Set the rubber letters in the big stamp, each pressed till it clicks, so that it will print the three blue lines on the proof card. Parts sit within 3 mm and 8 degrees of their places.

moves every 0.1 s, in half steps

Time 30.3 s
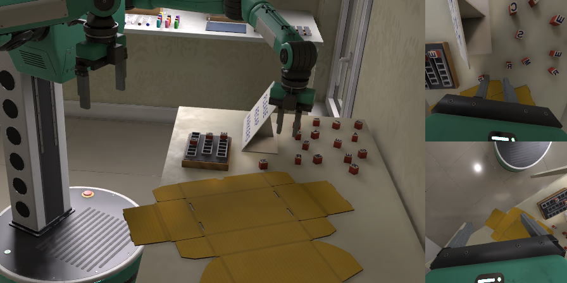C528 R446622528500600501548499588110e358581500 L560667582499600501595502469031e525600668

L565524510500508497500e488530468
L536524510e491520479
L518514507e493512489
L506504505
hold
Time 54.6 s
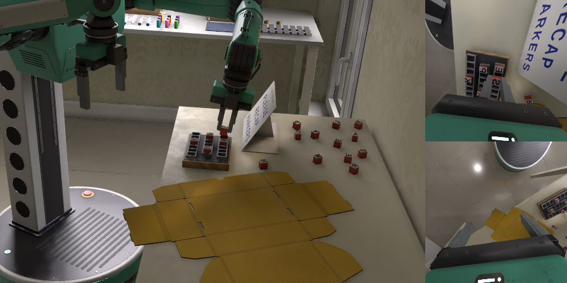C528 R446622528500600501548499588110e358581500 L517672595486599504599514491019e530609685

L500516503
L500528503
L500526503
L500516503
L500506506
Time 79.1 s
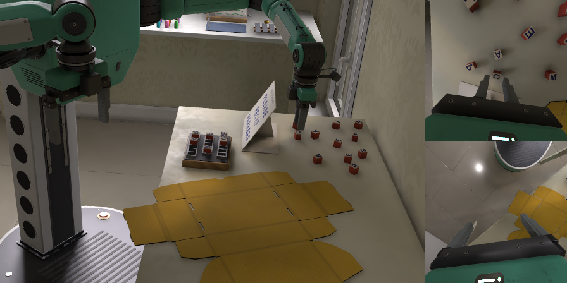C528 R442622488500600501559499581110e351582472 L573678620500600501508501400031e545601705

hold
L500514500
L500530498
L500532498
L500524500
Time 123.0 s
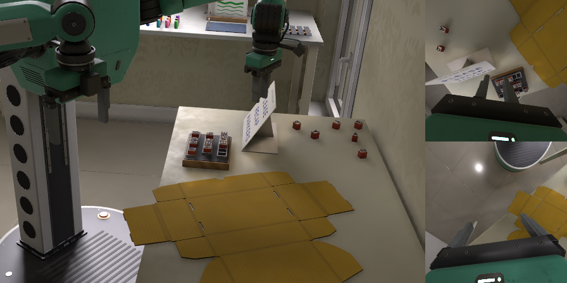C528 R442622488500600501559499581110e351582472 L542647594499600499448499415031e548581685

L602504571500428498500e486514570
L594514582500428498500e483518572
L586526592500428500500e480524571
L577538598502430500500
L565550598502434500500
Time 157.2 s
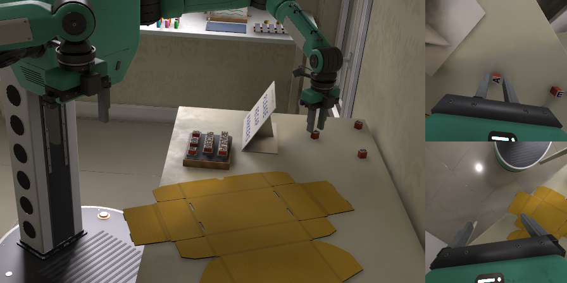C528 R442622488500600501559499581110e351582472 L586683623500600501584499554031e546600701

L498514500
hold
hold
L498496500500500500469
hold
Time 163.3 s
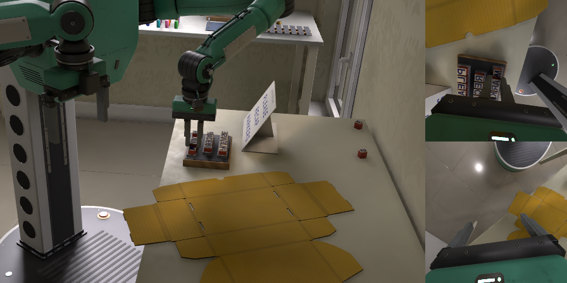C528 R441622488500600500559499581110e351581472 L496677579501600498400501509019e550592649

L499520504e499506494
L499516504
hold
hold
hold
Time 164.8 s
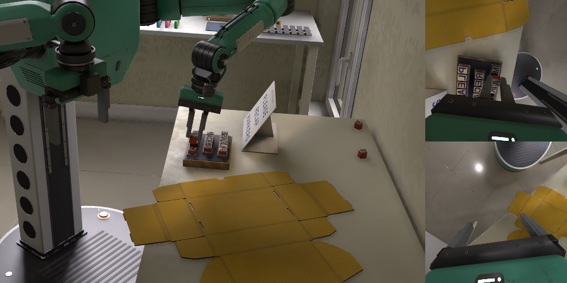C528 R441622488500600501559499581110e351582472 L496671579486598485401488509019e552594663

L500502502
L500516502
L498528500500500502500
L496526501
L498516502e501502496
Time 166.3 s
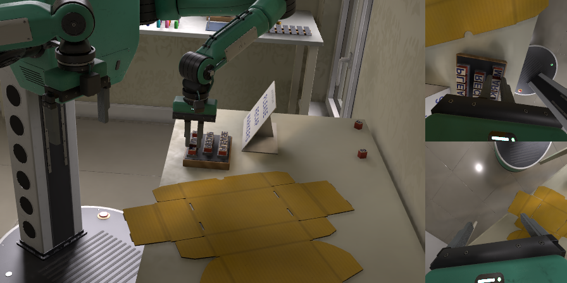C528 R442622488500600501559499581110e351581472 L496677580500600499400500508019e550592649

L498494502
L498484500502500498500
L498476500509500492500
L498474502516500485500
L498480502519500480500
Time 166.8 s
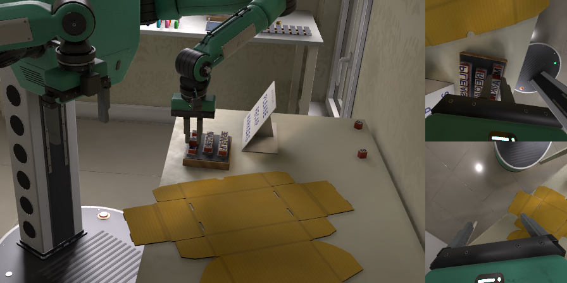C528 R442622488500600501559499581110e351581472 L496674579505600505400505508019e549588644

L498488502517500483500
L500492502510500490500
hold
hold
L501500504
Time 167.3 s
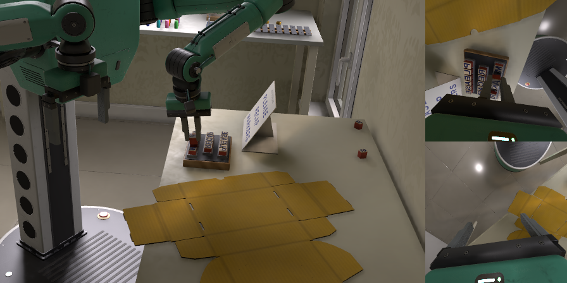C528 R442622488500600501559499581110e351581472 L496672579514598513401513509019e546585637

hold
hold
L498514500500500498500e498504490
L500528500e497512486
L500526500e501514492
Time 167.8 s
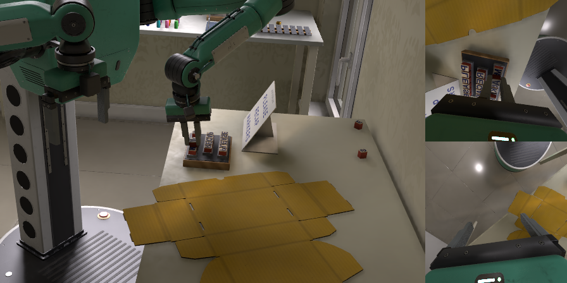C528 R441622488500600501559499581110e351582472 L496676579515598513401513509019e546586635

L498516500498500500500
hold
L496506499
L495506497493500505500
L495508497486500513500
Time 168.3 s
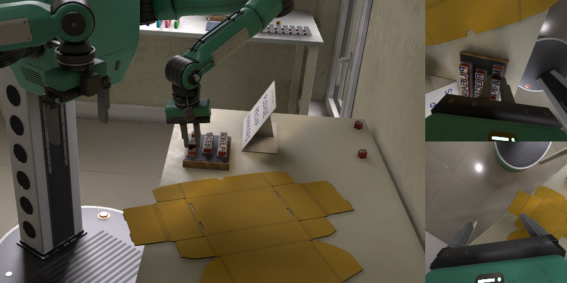C528 R441622488500600501559499581110e351581472 L496677579513599511401512508019e546587635

L498512500481500520500
L500514502478500522500
L500514502482500515500
L498514502
hold
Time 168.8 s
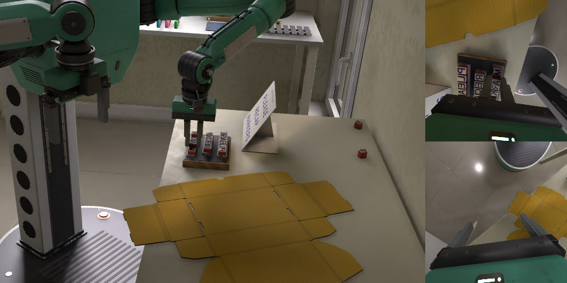C528 R441622488500600501559499581110e351582472 L496677579501600499400501508019e550591648

hold
L498500502
L498486502500498502500
L498476502507498507500
L498474502517500513500
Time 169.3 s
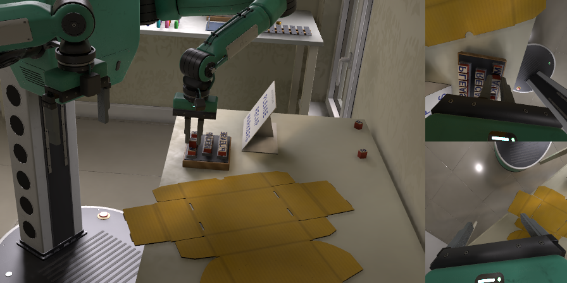C528 R442622488500600501559499581110e351582472 L496674579497600504400497507019e550590648

L498480502519502515500
L500486502519500515500e498496488
L500492502512500510500e499496492
Le499502496
hold
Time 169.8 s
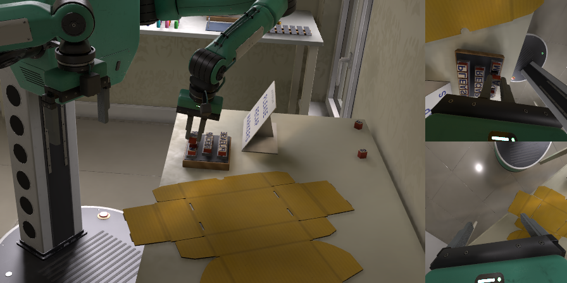C528 R441622488500600501559499581110e351582472 L496672579488598515401487507019e549590646

hold
L502502498488498490500
L501502496478496480500
L500500500474498478500
L498500502474500480500
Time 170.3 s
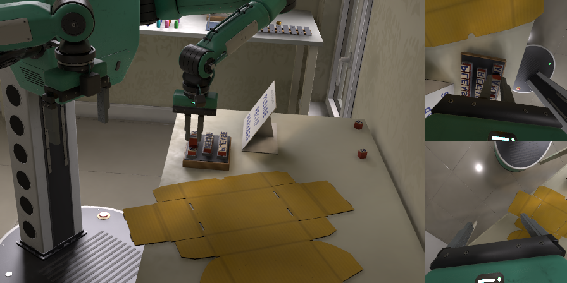C528 R441622488500600501559499581110e351582472 L496672578501600499400501506019e549588648

L499498504476500480500
L497498505478500480500
L497500505481500483500
L497500505484500489500
L499500504491500494500
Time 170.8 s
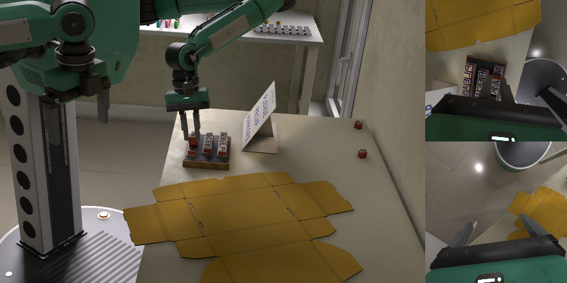C528 R441622488500600501559499581110e351582472 L495672579516597481402517505019e549587649

hold
hold
L498510502
L498520502
L500520502
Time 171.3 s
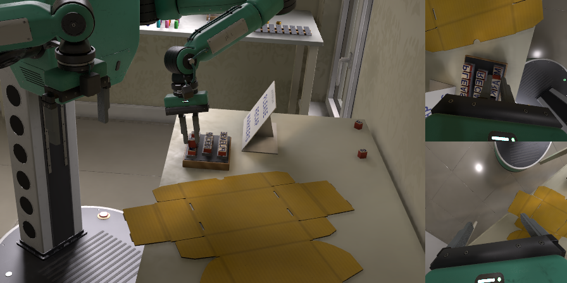C528 R442622488500600501559499581110e351582472 L495675579517597481402518504019e550589648

L500516502
L499508504
L497502505
L497500505503502508500
L498502502509502515500
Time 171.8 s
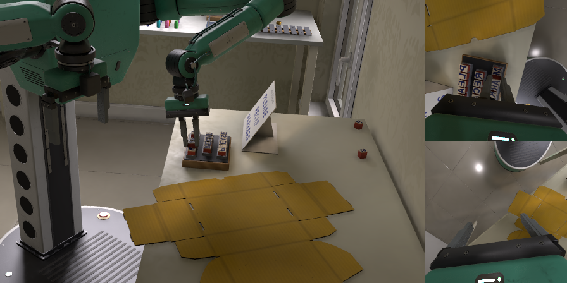C528 R441622488500600501559499581110e351582472 L495677579513598483401514506019e550590648

L500504502511500516500e501498508
L500504502513500516500
L500502500511500514500
L502502500506500511500
L502502500503500506500
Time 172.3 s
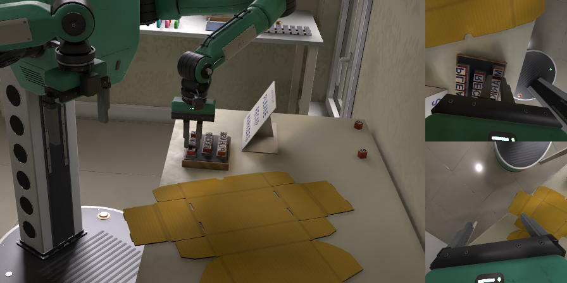C528 R441622488500600501559499581110e351581472 L495678579500600492400500507019e550591650

hold
L500500502
hold
L500502502
L500518502504500499500
L502532500508500499500
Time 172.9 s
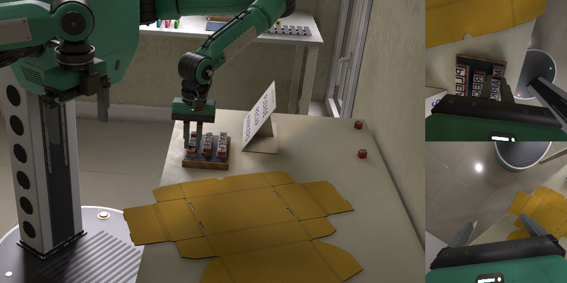C528 R441622488500600501559499581110e351581472 L495679579500600494400500507019e550591649

L502538500510498498500
L502536500508498499500
L502518502
L502502502
L502498502
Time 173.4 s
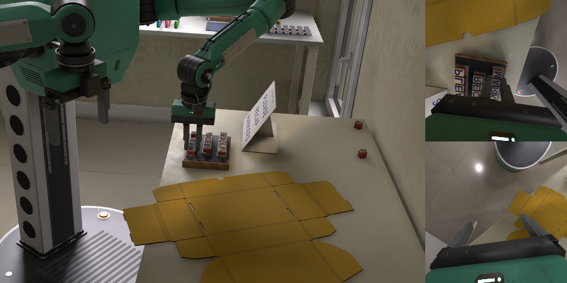C528 R442623487500600501559499581110e351582472 L496679578501600499400501506019e550591646

L500498502
hold
hold
hold
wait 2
L497496505
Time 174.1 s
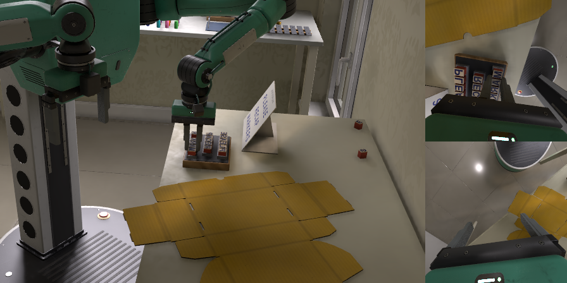C528 R442622488500600501559499581110e351581472 L496679578501600499400501506019e550591646

hold
hold
L500498502500500500500
hold
L500498502500500500512
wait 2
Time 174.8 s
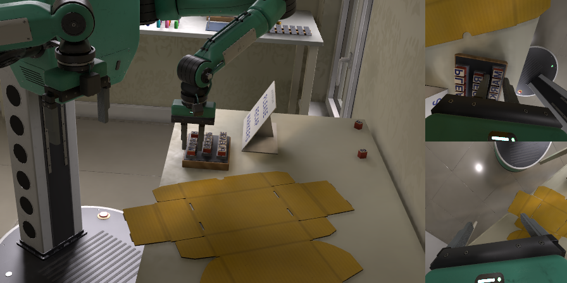C528 R441622488500600501559499581110e351581472 L495679579501600499400501507031e550591646

hold
L498484502
L498460502
L513452502500478500500e500468520
L536460499500442500500e501474530
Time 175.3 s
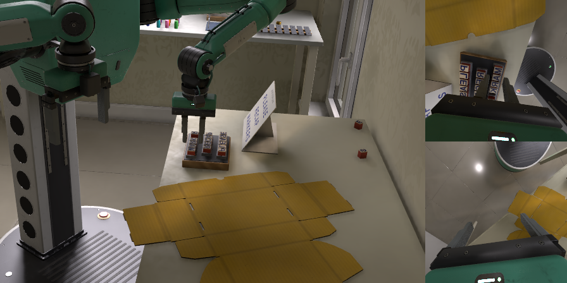C528 R441622488500600501559499581110e351582472 L496673578501600499400501500031e549587649

L564472496500416500500e506486544
L587482496498408502500e505494548
L601486498498408502500
L608488501500410500500
L610492502500412500500
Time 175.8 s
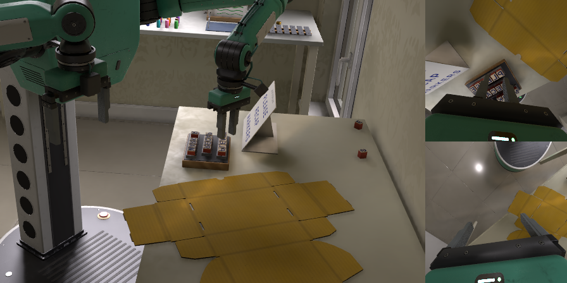C528 R442622488500600501559499581110e351581472 L521667577500600499434499425031e551585662

L613494504500412500500e500498533
L615494507500412500500
L616494509500414500500
L617498515500414500500e501506518
L615502518500414500500e501506508
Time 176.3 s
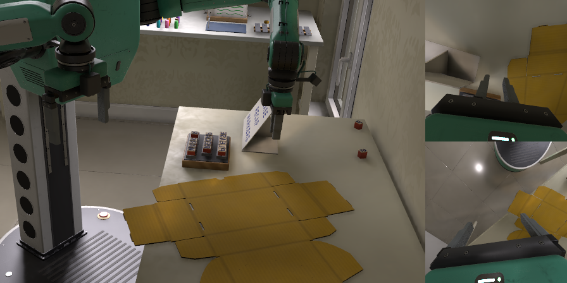C528 R442622488500600501559499581110e351582472 L553666580500600499513499401031e551586670

L615502520500414500500e501508506
L616504524500414500500e502512500
L615506526500414500500e503514493
L615508530500414498500e502514491
L611510531500414498500e503516483
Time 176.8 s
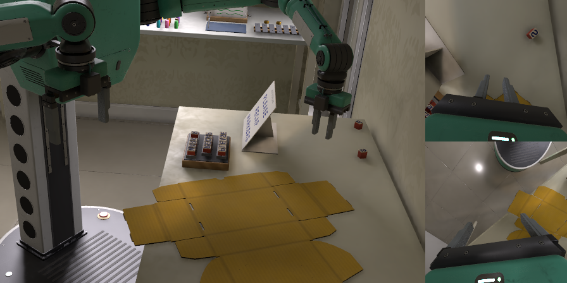C528 R442622488500600501559499581110e351582472 L585668586500600499582499443031e551589670

L610514533500414500500e502520477
L600518535500416500500e503522471
L589524532500420498500e502526469
L570528526500436498500
L546530518500456500500
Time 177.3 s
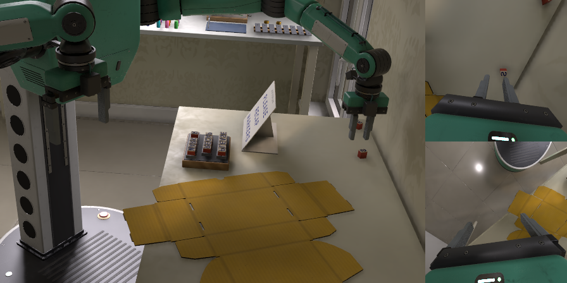C528 R442622488500600501559499581110e351582472 L612674595500600499599500516031e552595664

L524524510500476500500
L507510505500492498500
hold
hold
L498498500
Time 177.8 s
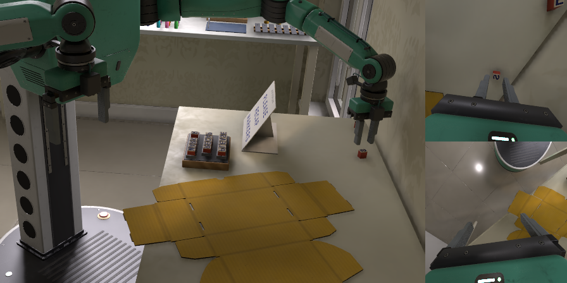C528 R442622488500600501559499581110e351582472 L615678596501600499596500527031e552598662

L500508500500498500500
L500524500500496500500
L500530500500496500500
L498528500
L498518500
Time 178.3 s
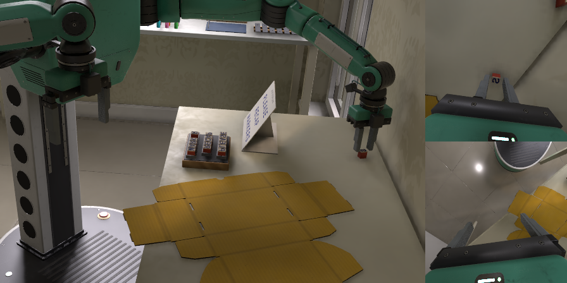C528 R442622488500600501559499581110e351582472 L615684596501600499596500529031e552602661

L498508502
hold
hold
L498498500498500500469
hold
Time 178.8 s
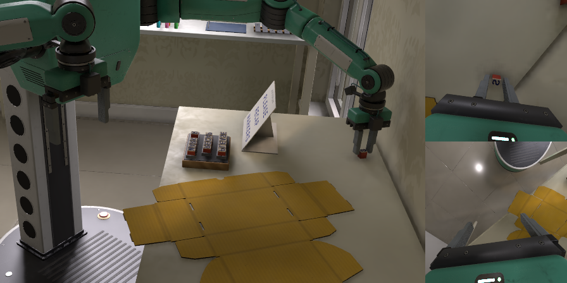C528 R442622488500600501559499581110e351582472 L615685596500600499596500529031e552602661

hold
hold
hold
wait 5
L498496500
hold
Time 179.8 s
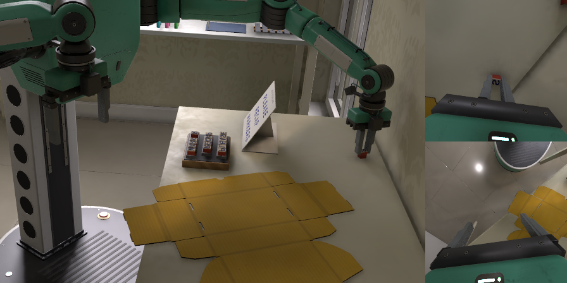C528 R442622488500600501559499581110e351582472 L615685596500600499596500529019e552602661

hold
hold
L498474502e501484492
L496446501500504500500
L483428495500528498500
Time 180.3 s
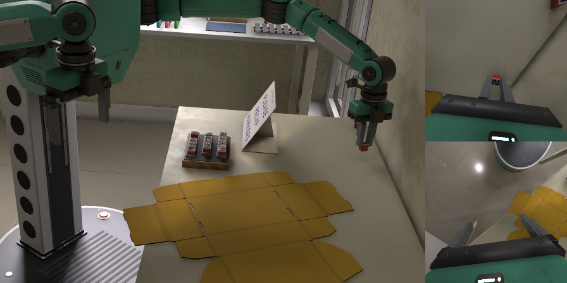C528 R442622488500600501559499581110e351581472 L614677596501600498597500525019e552598661

L467428486499554496500
L445432478497570496500
L421440470497582496500e495462527
L406450466499586494500e494464523
L399460468499586494500e494474523
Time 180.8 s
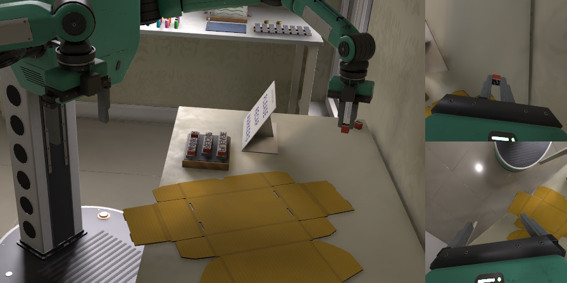C528 R442622488500600501559499581110e351582472 L595661587504600496588495453019e551588670

L395468472499584494500e496482521
L392474477499584494500e495484519
L389480482501584494500e496488513
L388484488501584492500e496490513
L387488494501584492500e497490515
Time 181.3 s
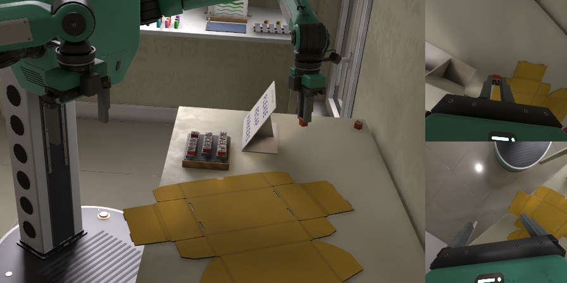C528 R442622488500600501559499581110e351582472 L565655582506599492526490404019e550583676

L387494502501582492500e496490513
L386496511502584489500
L387500517502584489500
L388504522502582489500
L388508531504582489500e499494506
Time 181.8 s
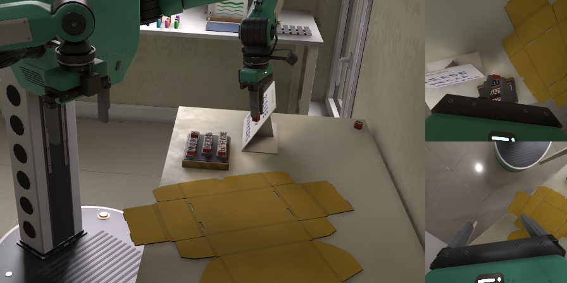C528 R442622488500600501559499581110e351582472 L534655585509599488447494415019e549581680

L391512538504582489500e496490503
L396516541504582487500
L399524547506582487500
L403530550506580487500
L415538548504574487500e505508483
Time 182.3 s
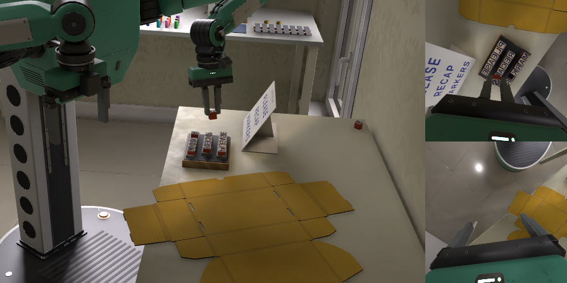C528 R442622488500600501559499581110e351582472 L506662597512598484403508477019e549581680

L436538538504560489500
L467522520503532495500
L491506508502510500500
hold
hold
hold
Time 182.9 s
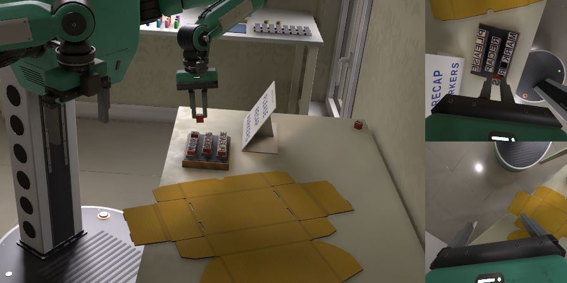C528 R442622488500600501559499581110e351581472 L500666601512598484401512499019e549582677

hold
L491506508499508527500
L484514513499516549500
L490522512497512541500
L495524507496506523500
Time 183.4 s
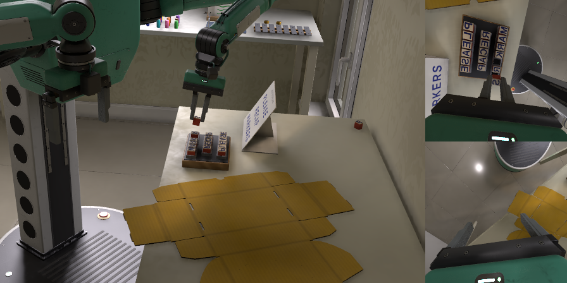C528 R442622488500600501559499581110e351581472 L498670603484597483401485507019e549589689

L496516501
L496506501
hold
L498498502
L500500502
L498512502
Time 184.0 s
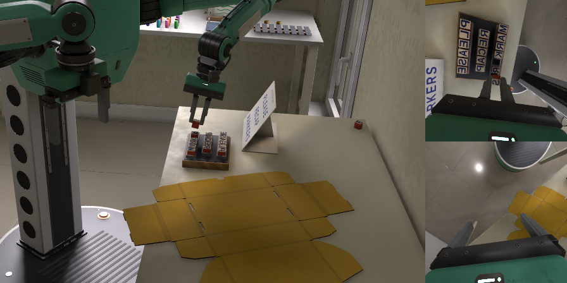C528 R442622488500600501559499581110e351581472 L497672603482597482402483508019e549591691

L498522502
L498522502
L498518502
L500508502
L503502504502500498500
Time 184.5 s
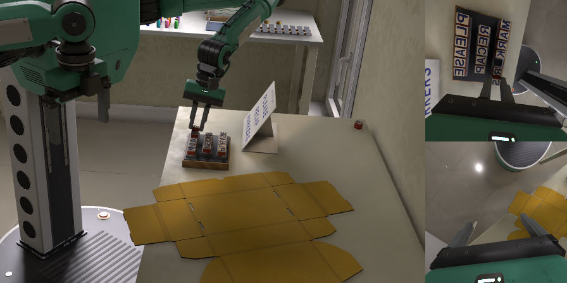C528 R442622488500600501559499581110e351581472 L497677603482597483402483508019e549594690

L501502504505500493500
L500502502508500486500
L498504502511498482500
L498504500511498482500e508480442
L498504500509500484500
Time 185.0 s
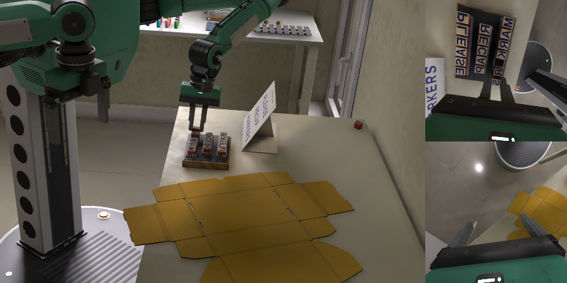C528 R442622488500600501559499581110e351581472 L497678603495599490400495506019e551591679

L498504500506500489500
hold
hold
L498500502
hold
L498502502
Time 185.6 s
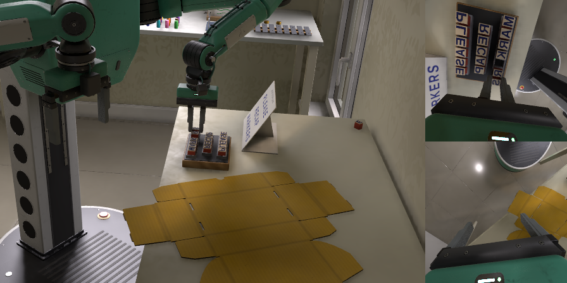C528 R442622488500600501559499581110e351582472 L497678603500600493400500506019e551590674

L498518500504500499500
L496532501510498498500
L498536500508498501500
L498536500504500501500
L498520500
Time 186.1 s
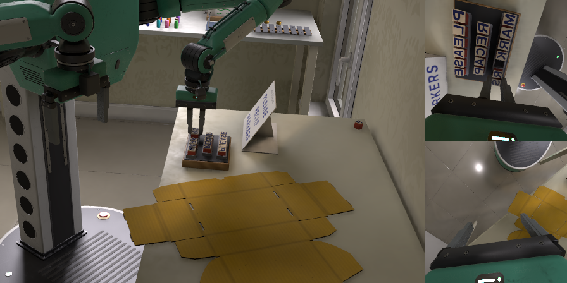C528 R441622488500600501559499581110e351581472 L497680603501600498400502507020e551589670

L498502500
L496498501500498502500
hold
hold
L498498502
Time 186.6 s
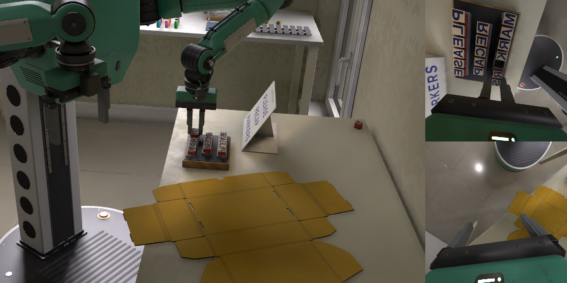C528 R442622488500600501559499581110e351582472 L497680603501600499400501506019e551590669

L498498502500500500512
hold
hold
hold
L500494502
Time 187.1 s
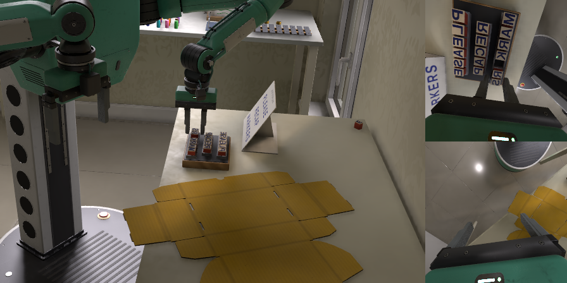C528 R442622488500600501559499581110e351582472 L497679603501600499400501506031e551589669

L500474502
L500450502500496500500
L509434506500468500500e492460532
L520430511500436500500e488458545
L537434514500416500500e486468559
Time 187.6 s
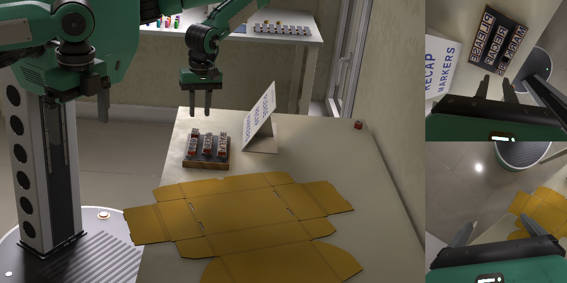C528 R441622488500600501559499581110e351582472 L500664604501600499404501473031e549581676

L552440517500406500500e484476568
L563450521498402500500e483488576
L569458522498402500500e482496570
L573466523500404502500e481496564
L576470525500404500500e482500556
